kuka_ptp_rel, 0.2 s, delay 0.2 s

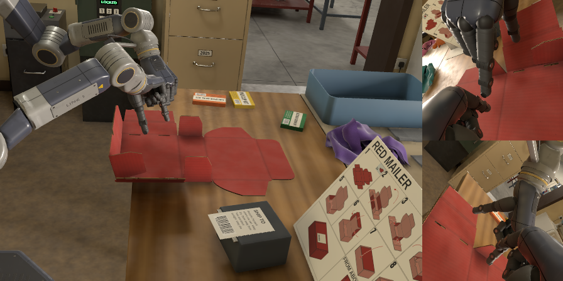R joints 33 45 -59 87 65 -66 -53, 544 -37 143, 31 12 -94, 17 97 18, 72, tips 15 -12 123, 15 106 124, 7 43 74, -10 41 66, -21 39 60. L joints 20 41 -40 79 46 -79 -30, 558 69 108, 0 0 -100, -58 82 0, 70, tips 16 12 123, 15 -102 125, 6 -44 74, -10 -40 66, -21 -39 60. Torso joints 607. Base. Camera 549 -1104 675, 12 86 -49, 99 -9 9

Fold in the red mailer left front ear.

R: PTP_REL {A1 -2.23, A2 -1.58, A3 -1.66, A4 -4.91, A5 -1.35, A6 3.45, A7 -4.49}
L: PTP_REL {A1 4.16, A2 -7.81, A3 -0.78, A4 9.93, A5 -7.53, A6 -2.93, A7 5.56}
L: GRIP(70.3)
